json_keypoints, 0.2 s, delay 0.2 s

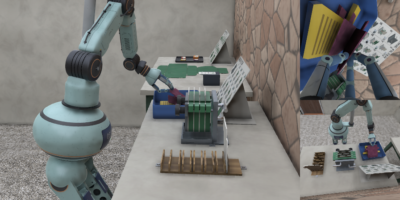R 307 457 922, 81 8 -58, 58 4 81, 1, tips 0 -11 146, 6 4 146, -6 4 146. Base. Camera 455 -1629 1429, -12 96 -26, 99 12 -1
{"arm": {"points": [210.0, 447.8, 992.1, 301.1, 456.4, 913.8, 313.2, 457.3, 930.7], "thumb": [0.0, -11.3, 145.7], "index": [6.1, 3.7, 146.1], "middle": [-5.5, 3.6, 146.2]}, "base": [0.0, 0.0, 0.000]}

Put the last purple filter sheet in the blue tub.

{"arm": {"points": [210.2, 447.6, 992.7, 298.2, 456.1, 910.0, 316.3, 457.4, 935.3], "thumb": [0.0, -15.8, 146.0], "index": [10.1, 6.0, 146.2], "middle": [-9.6, 6.0, 146.4]}}
